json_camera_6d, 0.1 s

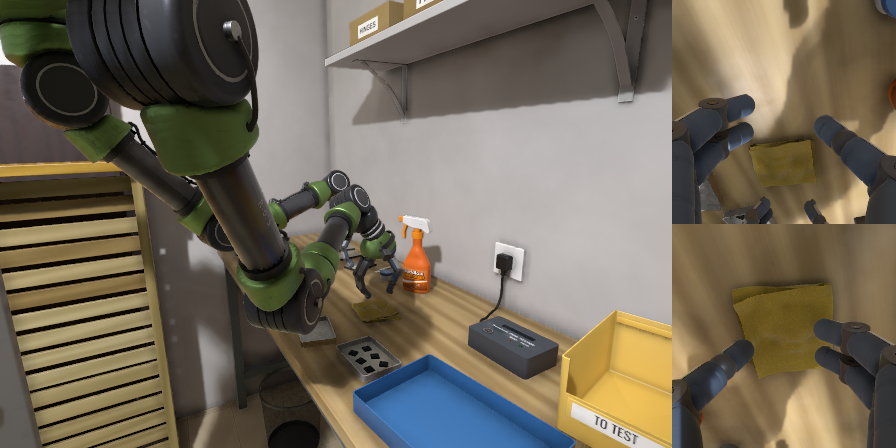R 107 166 911, 2 98 22, -97 8 -23, 44, tips 0 -31 145, 12 30 147, -12 30 147. L 74 109 1063, 5 99 12, 100 -5 6, 44, tips 0 31 145, 12 -30 147, -12 -30 147. Camera 1237, -2 -98 -22
{"right": {"position": [0.107, 0.166, 0.911], "rotation": [0.242, 0.203, -0.949, -0.970, 0.076, -0.231], "gripper": 0.044, "thumb": [0.000, -0.031, 0.145], "index": [0.012, 0.030, 0.147], "middle": [-0.012, 0.030, 0.147]}, "left": {"position": [0.074, 0.109, 1.063], "rotation": [-0.066, -0.117, 0.991, 0.997, -0.054, 0.060], "gripper": 0.044, "thumb": [0.000, 0.031, 0.145], "index": [0.012, -0.030, 0.147], "middle": [-0.012, -0.030, 0.147]}}

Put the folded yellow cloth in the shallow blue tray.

{"right": {"position": [0.103, 0.190, 0.931], "rotation": [0.245, 0.208, -0.947, -0.969, 0.076, -0.234], "gripper": 0.044, "thumb": [0.000, -0.031, 0.146], "index": [0.012, 0.030, 0.147], "middle": [-0.012, 0.031, 0.147]}, "left": {"position": [0.074, 0.109, 1.063], "rotation": [-0.066, -0.116, 0.991, 0.997, -0.055, 0.060], "gripper": 0.044, "thumb": [0.000, 0.032, 0.145], "index": [0.012, -0.029, 0.147], "middle": [-0.012, -0.030, 0.147]}}
